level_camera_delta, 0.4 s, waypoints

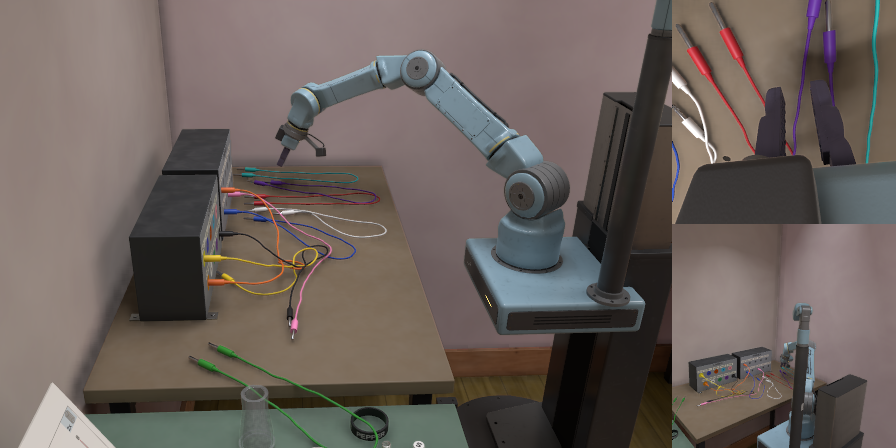R -146 655 1800, -41 91 4, 12 1 99, 20. Base. Camera 748, 1 43 90, 100 -1 0

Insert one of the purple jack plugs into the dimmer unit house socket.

R505527536501504501499 B500500500
